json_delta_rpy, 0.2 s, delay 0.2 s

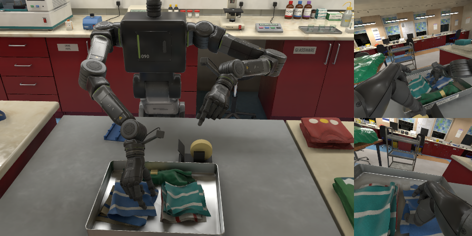R 715 26 826, 23 38 -89, 94 -33 10, 32, tips 15 14 124, 15 79 126, 6 43 74, -10 40 66, -21 39 59. L 536 189 1011, 29 -53 -80, -94 0 -34, 72, tips 15 12 123, 15 -105 124, 6 -44 74, -10 -40 66, -21 -39 60. Base. Camera 1395 132 1520, -86 -2 -51, -2 100 0

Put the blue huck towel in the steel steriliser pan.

{"right": {"position": {"x": 0.1, "y": 0.2, "z": -0.4}, "grip": 0.35, "thumb": {"thumb_x": -1.8, "thumb_y": -2.3, "thumb_z": 0.0}}}
